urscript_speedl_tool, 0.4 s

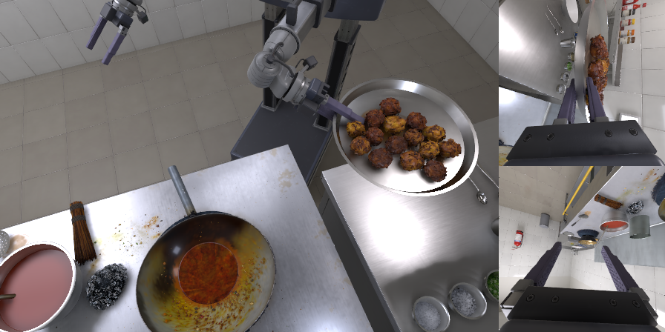R -468 663 759, -60 57 -56, 68 0 -73, 80. L 214 619 451, 86 38 -34, 35 -92 -15, 17. Camera 1903, -4 87 49, 100 4 0

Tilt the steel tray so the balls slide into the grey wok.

speedl(in_tool([0.000, 0.000, 0.000, 0.00, 0.00, 0.00]), a=5) # right
rq_move(0) # right
speedl(in_tool([-0.013, -0.009, -0.023, 0.00, -0.10, 0.03]), a=5) # left
rq_move(254) # left
